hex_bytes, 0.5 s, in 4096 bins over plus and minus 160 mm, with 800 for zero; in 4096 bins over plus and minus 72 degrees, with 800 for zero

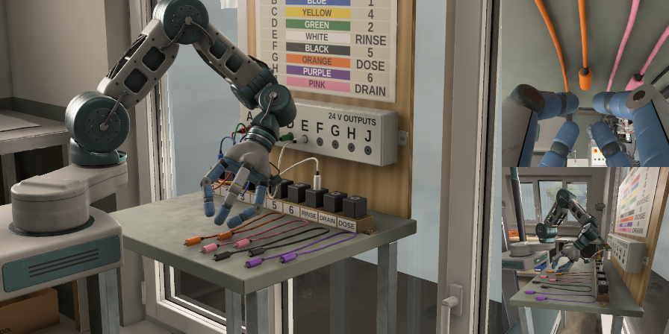R -67 470 1591, -45 75 -49, 16 -47 -87, 27, tips 0 -23 158, 24 0 158, 0 23 157, -23 0 157. Base. Camera 523, -1 23 97, 100 2 0

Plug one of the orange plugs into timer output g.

88F77688C7777777FED45800800800800800800800800800800800800800800800
